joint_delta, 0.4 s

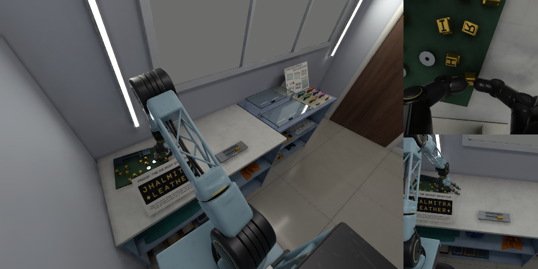R joints -8 53 -10 98 15 30 72, 746 15 831, 0 0 -100, 12 -99 0, 9, tips 0 -18 158, 30 124 157, 0 15 159, -30 123 159. Torso joints 575. Base. Camera 11 161 1731, 62 -37 -69, -52 -86 0

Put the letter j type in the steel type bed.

R499492498503499505500491t500504498i500495504m500494498r500496502 B500500500
